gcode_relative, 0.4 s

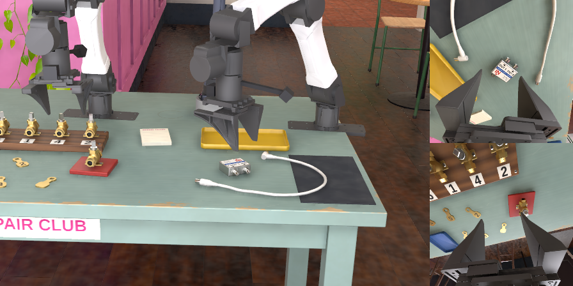R 399 -291 919, 5 6 -100, -2 100 6, 75. L 404 101 872, 0 2 -100, 88 -48 -1, 75. Camera 1857 145 1390, -94 -7 -34, -9 100 3

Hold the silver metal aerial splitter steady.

T2 G91 G1 X-3.0 Y-12.7 Z-12.4 A0.0 B0.3 C-23.0 S75.0
